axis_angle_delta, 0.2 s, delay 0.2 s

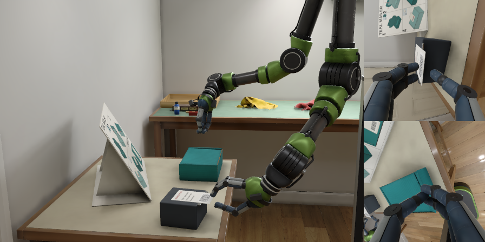R 553 -161 130, 14 40 -91, -32 -85 -43, 0, tips 0 0 143, 12 2 146, -12 4 145. L 430 425 77, 96 -12 -26, -26 3 -97, 20, tips 0 19 145, 12 -18 146, -12 -18 146. Base. Camera 322 1608 583, 17 -96 -23, -99 -17 -2

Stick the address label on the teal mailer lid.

right thumb: 0.0 -0.3 0.1; index: 0.0 0.1 0.0; middle: 0.0 0.3 0.1
left position: 2.0 -0.3 0.0; gripper: 2.0; thumb: 0.0 0.0 0.0; index: 0.0 0.0 0.0; middle: 0.0 0.0 0.0
base: 0.0 0.0 0.0
